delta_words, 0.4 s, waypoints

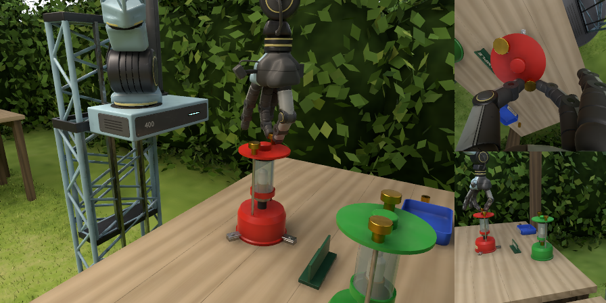R 108 182 718, 0 100 1, -34 -1 94, 18, tips 0 -22 175, 30 99 175, 0 19 178, -30 95 176. Camera 426, 0 31 95, 100 0 0

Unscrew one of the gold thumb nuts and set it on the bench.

R right 1 up 2 near 1 ccw 29 open 3t500498500i500500500m500500499r500500500
